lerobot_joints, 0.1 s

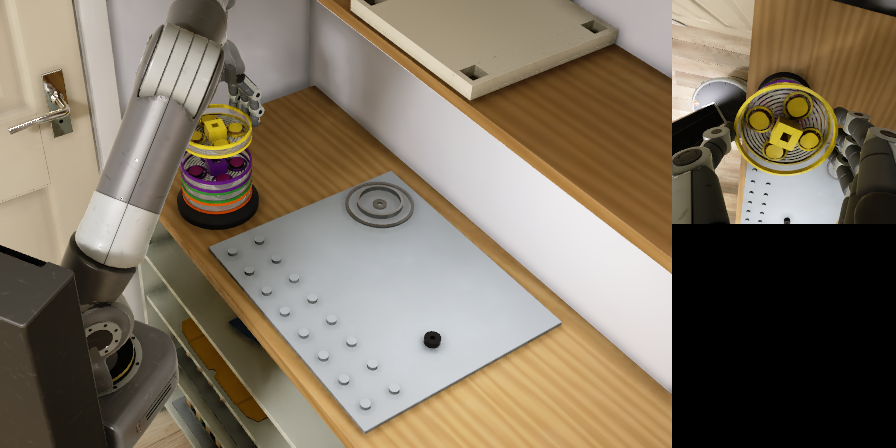R joints 37 26 59 96 -48 85 25, 578 79 190, -1 0 -100, 92 -38 -1, 129, tips 0 -75 177, 30 71 179, 0 78 178, -30 73 179. Torso joints 693. Base. Camera -702 -698 1283, 69 28 -67, 41 -91 4
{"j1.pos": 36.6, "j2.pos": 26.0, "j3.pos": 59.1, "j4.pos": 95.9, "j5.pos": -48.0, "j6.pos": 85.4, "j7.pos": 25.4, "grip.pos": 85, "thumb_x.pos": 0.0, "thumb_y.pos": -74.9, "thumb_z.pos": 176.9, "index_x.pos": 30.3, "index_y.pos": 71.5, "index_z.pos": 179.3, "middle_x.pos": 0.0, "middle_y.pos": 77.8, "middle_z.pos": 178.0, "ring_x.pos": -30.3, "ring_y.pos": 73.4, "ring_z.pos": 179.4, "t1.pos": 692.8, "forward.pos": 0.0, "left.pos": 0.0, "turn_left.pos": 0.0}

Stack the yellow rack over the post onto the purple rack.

{"j1.pos": 36.9, "j2.pos": 25.7, "j3.pos": 59.3, "j4.pos": 96.4, "j5.pos": -47.7, "j6.pos": 84.9, "j7.pos": 25.5, "grip.pos": 76, "thumb_x.pos": 0.0, "thumb_y.pos": -59.7, "thumb_z.pos": 178.8, "index_x.pos": 30.3, "index_y.pos": 67.4, "index_z.pos": 180.2, "middle_x.pos": 0.0, "middle_y.pos": 63.0, "middle_z.pos": 180.8, "ring_x.pos": -30.3, "ring_y.pos": 66.1, "ring_z.pos": 180.3, "t1.pos": 692.8, "forward.pos": 0.1, "left.pos": 0.0, "turn_left.pos": 0.0}
